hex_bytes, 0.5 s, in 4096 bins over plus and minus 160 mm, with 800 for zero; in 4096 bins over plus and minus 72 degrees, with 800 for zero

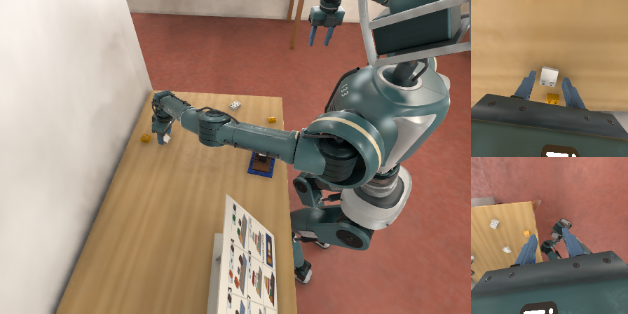R 332 507 958, 0 100 1, 100 0 7, 50. L -281 788 711, -20 98 7, -33 0 -94, 52. Base. Camera 815, 1 79 61, 100 -2 0

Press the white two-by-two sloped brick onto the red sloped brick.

8008008008008008008A98027FC8017FF8007F9E17800800800
